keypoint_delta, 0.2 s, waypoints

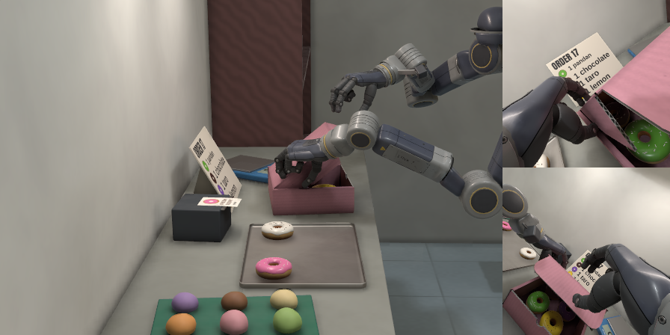R 228 396 1974, -47 84 -28, -76 -54 -37, 48, tips 15 15 125, 24 79 125, 6 78 125, -10 40 66, -21 39 59. L 94 528 1860, -25 90 35, 85 38 -36, 41, tips 15 -21 124, 24 -78 125, 6 -77 125, -10 -41 58, -22 -41 53. Base. Camera 618, -1 26 97, 100 2 0

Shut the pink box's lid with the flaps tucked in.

R510516456489496504491492505t500500500i500500500m500500500r500500500l500500500 L499510499490494507514505496t501497500i500505500m500504500r500500499l500500500 B500500500
